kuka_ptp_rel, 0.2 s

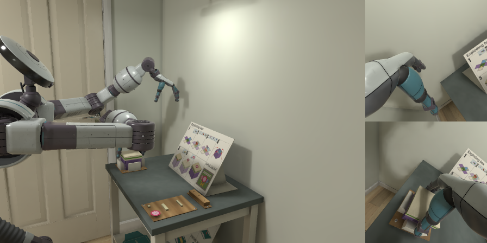R joints 119 5 -93 110 47 -93 98, 604 254 883, 2 1 -100, 99 12 2, 119, tips 21 -14 152, 34 127 155, 9 130 154. L joints 116 49 -47 81 62 -93 20, 874 410 1179, 0 0 -100, -100 0 0, 119, tips 22 14 152, 30 -130 154, 6 -130 154. Torso joints 351. Base. Camera 351 -1244 1400, 35 91 -21, 93 -36 2

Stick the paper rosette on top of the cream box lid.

R: PTP_REL {A1 0.64, A2 0.17, A3 1.18, A4 0.35, A5 0.97, A6 -0.80, A7 -0.52}
R: GRIP(111.3)
R: SET_thumb({thumb_x -0.1, thumb_y 7.9, thumb_z 1.7})
R: SET_index({index_x -0.1, index_y -4.7, index_z 0.6})
R: SET_middle({middle_x 0.1, middle_y -4.1, middle_z 0.2})
L: PTP_REL {A1 0.00, A2 0.03, A3 0.01, A4 0.10, A5 0.01, A6 -0.03, A7 0.05}
